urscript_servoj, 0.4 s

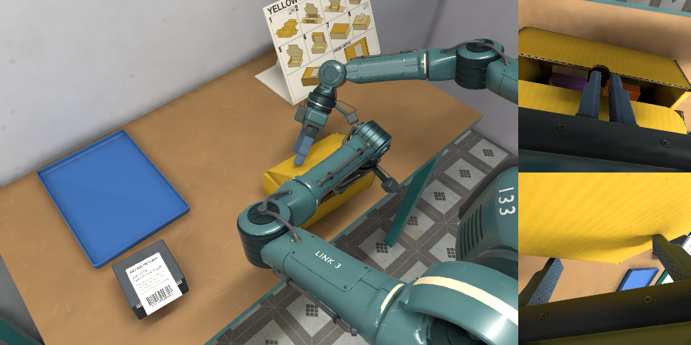R joints 76 24 -96 58 126 -63 -18, 549 -59 107, -13 61 -78, -57 60 57, 110. L joints 71 6 -93 92 58 -83 81, 419 -68 95, 23 -5 -97, 14 99 -1, 12. Torso joints 491. Base. Camera 108 467 879, 47 -42 -78, -67 -74 -1
servoj([1.3326, 0.4213, -1.6788, 1.0192, 2.1963, -1.0911, -0.3112]) # right
rq_move(0) # right
servoj([1.2382, 0.0993, -1.6240, 1.6138, 1.0092, -1.4505, 1.4217]) # left
rq_move(228) # left
set_torso([0.491])
set_base([0.000, 0.000, 0.0000])

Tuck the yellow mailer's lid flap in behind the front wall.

servoj([1.2944, 0.3972, -1.6863, 0.9788, 2.1691, -1.0767, -0.3454]) # right
servoj([1.2467, 0.1045, -1.6172, 1.6322, 1.0063, -1.4625, 1.4307]) # left
rq_move(227) # left
set_base([0.000, 0.000, -0.0001])
